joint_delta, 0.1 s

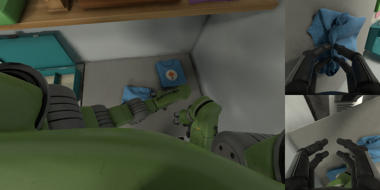R joints -7 -66 52 127 117 151 34, 215 -181 965, -1 0 -100, 0 100 0, 19, tips 18 -18 146, 18 18 147, -18 18 146, -18 -18 146. L joints -52 10 34 33 93 151 82, 349 7 821, -7 69 -72, -7 72 69, 0, tips 18 7 147, 18 -8 147, -18 -8 146, -18 8 148. Torso joints 782. Base. Camera 85 9 1602, 34 7 -94, 20 -98 0

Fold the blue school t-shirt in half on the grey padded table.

R500500500500500500500499t500500500i500500500m500500500r500501500 L499494512497494507493502t500512499i500491499m500490500r500509498 B500500500
